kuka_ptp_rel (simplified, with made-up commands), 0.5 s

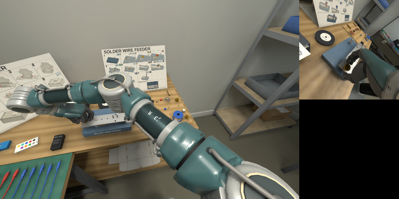R joints 90 -7 -100 54 79 -116 153, 578 58 90, 1 -1 -100, -8 -100 1, 36, tips 15 21 124, 23 73 125, 6 71 125, -10 40 62, -22 40 57. Torso joints 609. Base. Head -31 44. Camera 125 -43 555, 61 -37 -70, -52 -86 0

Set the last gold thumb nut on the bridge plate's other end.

PTP_REL {A1 9.01, A2 9.97, A3 -8.81, A4 14.79, A5 11.00, A6 4.86, A7 3.03}
GRIP(35.2)
SET_ring({ring_x 0.0, ring_y 0.0, ring_z 1.9})
SET_little({little_x -0.2, little_y -0.3, little_z 1.2})
SET_torso({t1 -1.1})
